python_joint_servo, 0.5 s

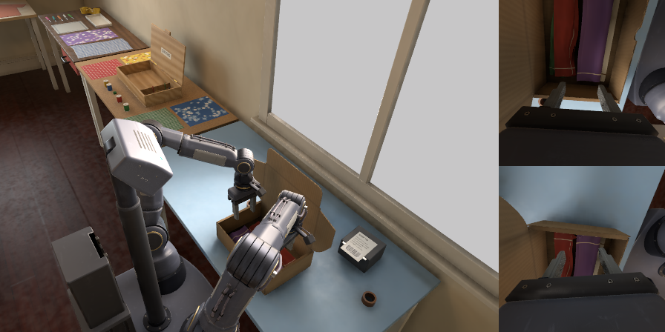R joints -34 14 -10 104 -16 72 109, 380 -120 115, -2 0 -100, -98 -19 1, 64. L joints -14 15 14 103 -17 71 -55, 383 98 116, -2 -9 -100, -100 0 2, 62. Torso joints 345. Base. Camera -166 -624 1070, 48 61 -63, 81 -59 3
right.servo_j([-0.598, 0.247, -0.183, 1.815, -0.282, 1.255, 1.907])
right.gripper.move(0.064)
left.servo_j([-0.237, 0.263, 0.249, 1.804, -0.305, 1.238, -0.965])
left.gripper.move(0.062)
torso.move(0.345)
base.move(0.000, 0.000, 0.000)

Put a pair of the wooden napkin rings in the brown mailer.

right.servo_j([-0.432, 0.138, -0.229, 1.808, -0.324, 1.286, 1.358])
left.servo_j([0.007, 0.145, 0.166, 1.800, -0.119, 1.216, -1.376])
left.gripper.move(0.064)
